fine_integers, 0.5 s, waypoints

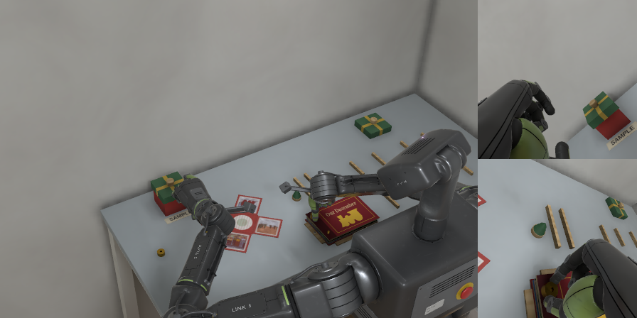R 483 -65 841, -1 0 -100, 79 -61 -1, 7, tips 14 31 124, 17 61 126, 6 45 70, -10 41 63, -22 40 56. L 570 294 992, 58 7 -81, -81 12 -57, 24, tips 16 -20 107, 16 -74 108, 6 -43 74, -10 -40 66, -22 -40 59. Base. Camera -649 836 2250, 67 -38 -64, -50 -87 0
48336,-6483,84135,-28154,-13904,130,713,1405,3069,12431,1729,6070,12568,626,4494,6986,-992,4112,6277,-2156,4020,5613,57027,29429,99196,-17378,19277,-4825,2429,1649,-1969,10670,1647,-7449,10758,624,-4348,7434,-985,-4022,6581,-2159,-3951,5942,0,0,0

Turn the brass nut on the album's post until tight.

48378,-6441,84177,-28157,-13894,120,1522,1158,2583,12445,1925,6616,12581,624,4485,6985,-998,4111,6251,-2101,4026,5565,57036,29446,99185,-17372,19276,-4813,2409,1615,-1909,10679,1601,-7446,10758,625,-4338,7370,-986,-4024,6582,-2142,-3955,5877,17,1,1
